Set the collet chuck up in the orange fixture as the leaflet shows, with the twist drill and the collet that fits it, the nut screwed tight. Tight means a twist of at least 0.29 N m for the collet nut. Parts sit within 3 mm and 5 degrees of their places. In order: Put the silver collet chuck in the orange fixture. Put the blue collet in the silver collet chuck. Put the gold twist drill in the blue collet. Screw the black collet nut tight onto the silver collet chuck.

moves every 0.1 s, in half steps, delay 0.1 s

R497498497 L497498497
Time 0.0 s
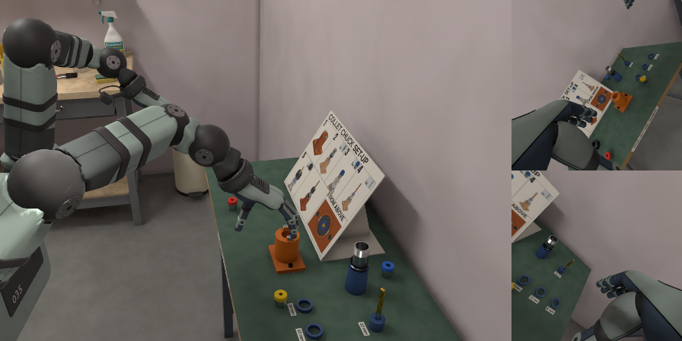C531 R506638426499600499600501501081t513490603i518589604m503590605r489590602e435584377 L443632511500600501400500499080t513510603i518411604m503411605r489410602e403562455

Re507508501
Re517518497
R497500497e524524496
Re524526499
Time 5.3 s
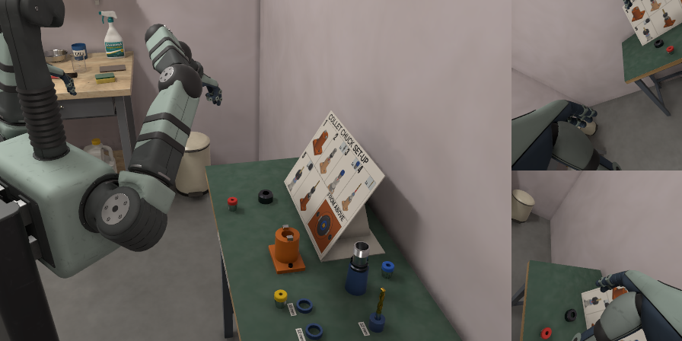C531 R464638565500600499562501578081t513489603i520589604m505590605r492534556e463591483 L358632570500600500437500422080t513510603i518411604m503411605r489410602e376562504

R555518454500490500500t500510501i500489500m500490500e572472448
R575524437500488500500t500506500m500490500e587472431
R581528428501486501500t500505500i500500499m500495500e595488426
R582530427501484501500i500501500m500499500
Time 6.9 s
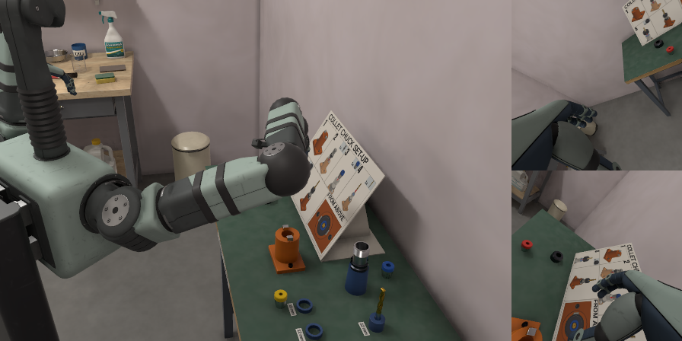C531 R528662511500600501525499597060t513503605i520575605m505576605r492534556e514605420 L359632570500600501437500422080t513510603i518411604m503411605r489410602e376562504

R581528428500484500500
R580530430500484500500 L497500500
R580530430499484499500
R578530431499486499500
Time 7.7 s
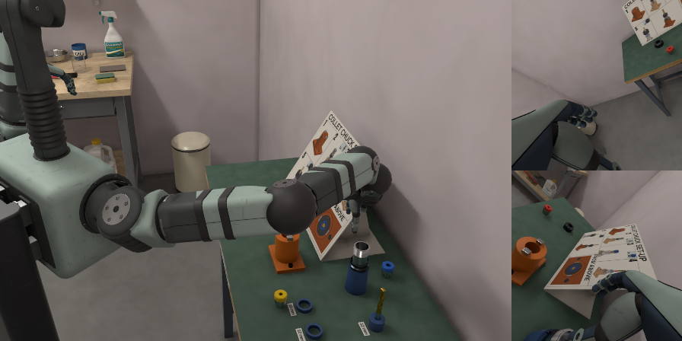C531 R563677481499600500504500600060t513503605i520575605m505576605r492534556e516615410 L359632570499600501437500422080t513510603i518411604m503411605r489410602e376562504

R514536486
R503516494
hold
hold
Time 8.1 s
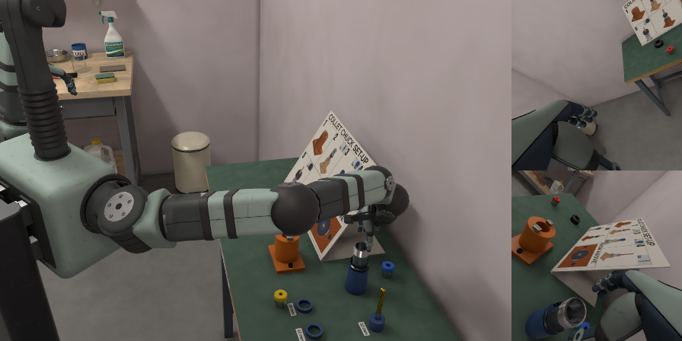C531 R569684477500600500500500600060t513503605i520575605m505576605r492534556e517618413 L359632570499600501437500422080t513510603i518411604m503411605r489410602e376562504

hold
hold
R496498501
R494496500
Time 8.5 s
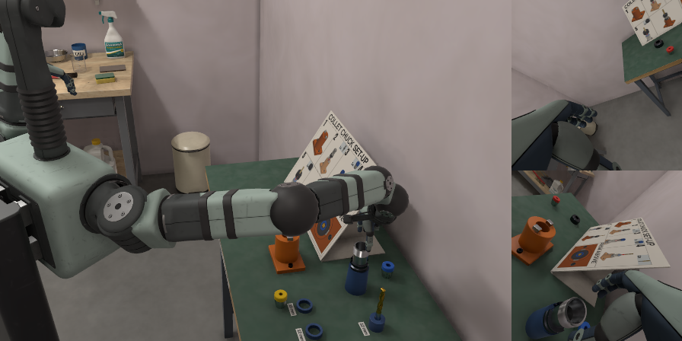C531 R569684477500600500500500600060t513503605i520575605m505576605r492534556e517618413 L359632570499600501437500422080t513510603i518411604m503411605r489410602e376562504

R494496500
hold
hold
R496500499
R492514497t500503500i500497500m500496500
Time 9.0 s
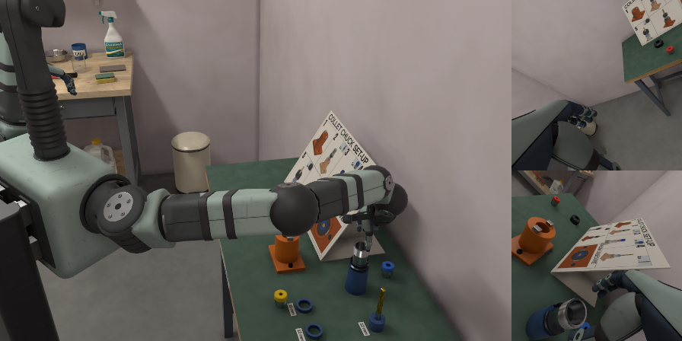C531 R568684477500600500500500600060t513503605i520575605m505576605r492534556e517618413 L359632570499600501437500422080t513510603i518411604m503411605r489410602e376562504

R489528494t500504500i500496500m500495500
R490532496t500504500i500496500m500495500
R494526497t500504500i500495500m500495500
R497514500t500504500i500495500m500495500
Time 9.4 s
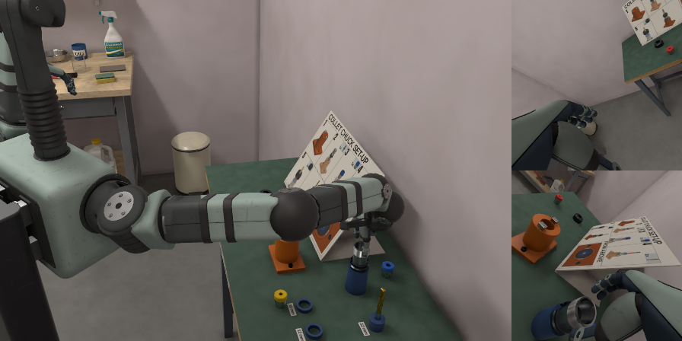C531 R567689476500600500500500600053t513506605i520572605m505571605r492534556e517620411 L359632570499600501437500422080t513510603i518411604m503411605r489410602e376562504

Rt500504500i500495500m500495500
Rt500504500i500495500m500495500
Rt500504500i500495500m500495500
Rt500504500i500495500m500495500
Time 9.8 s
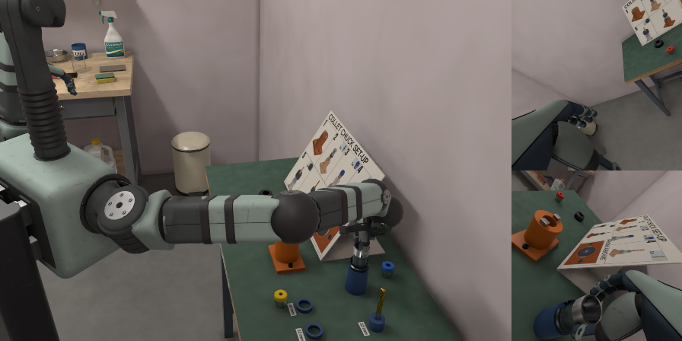C531 R567691477500600500500500600042t513511605i520565605m505565605r492534556e517621411 L359632570499600501437500422080t513510603i518411604m503411605r489410602e376562504

Rt500504500i500495500m500495500
Rt500504500i500495500m500499500
Rt500501500i500499500m500499500
Rt500512498i499494499m500494498r500500499
Rt501523494i499489497m500488496r500500497
hold
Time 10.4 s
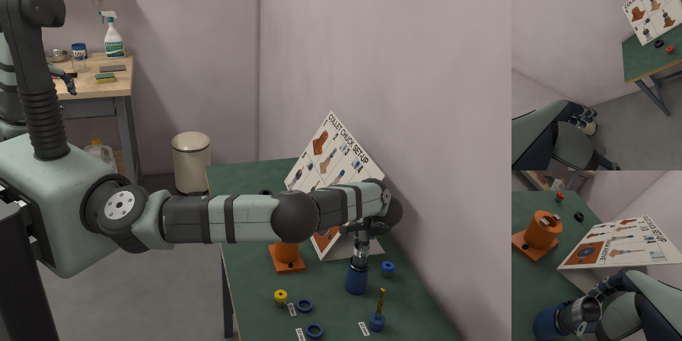C531 R567691477500600500500500600034t513515605i520561606m505562605r492534555e517621411 L359632570499600501437500422080t513510603i518411604m503411605r489410602e376562504

Rt501522494i499487497m500487496
Rr500500498
Rr500500498
R496494499r500500498
R497474497
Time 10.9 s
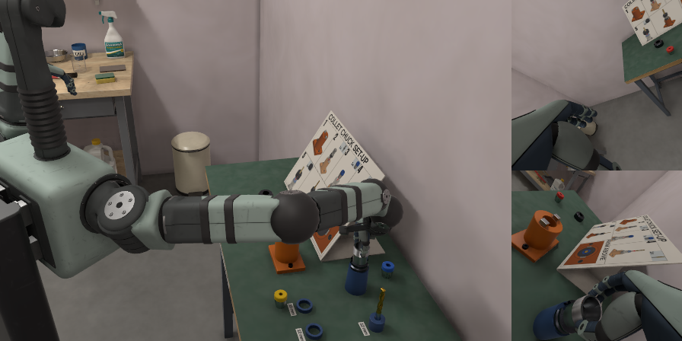C531 R567691477500600500500500600032t513516604i520560605m506561605r492534551e517621411 L359632570499600501437500422080t513510603i518411604m503411605r489410602e376562504

R497448497r500500498
R496416501t502526493i498487496m499486495e494472503
R491392503501502499500t503529491i498485496m499485495r500500498
R479388510500512500500t503532489i498484495m499484494r500501498
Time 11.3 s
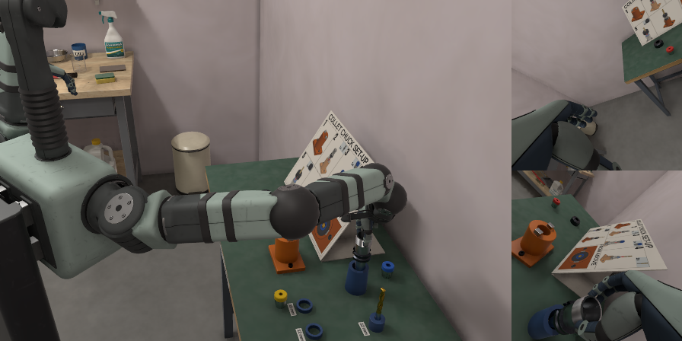C531 R567680476500600500500500600032t513515604i520560605m505561605r492534549e516618410 L359632570499600501437500422080t513510603i518411604m503411605r489410602e376562504

R463398520500524500500
R447428529500538500500
R435452536500550500500r500501499
R429470539500556500500
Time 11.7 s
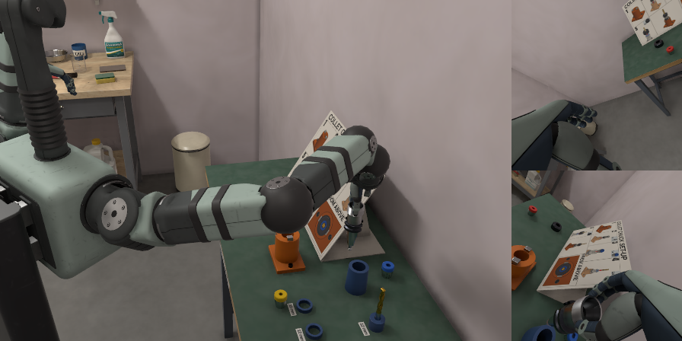C531 R557661482500600500527500596032t513516604i520559605m505560605r492535548e513611404 L359632570499600501437500422080t513510603i518411604m503411605r489410602e376562504

R428476541500556500500
R428478541501556501500
R426478542501558501500e498464544
R429478542500556500500
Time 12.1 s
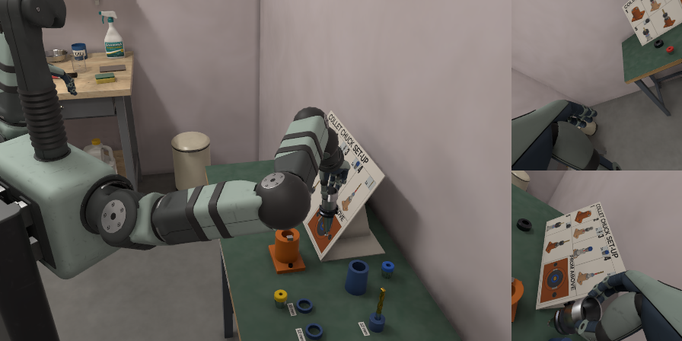C531 R543657491500600500564500577032t513516604i520559605m505560605r492536547e512606407 L359632570499600501437500422080t513510603i518411604m503411605r489410602e376562504

R426480542500556500500e482432582
R426488542500558500500e463414596
R429502539501556501500e447412606
R446538528501542501500e450436594
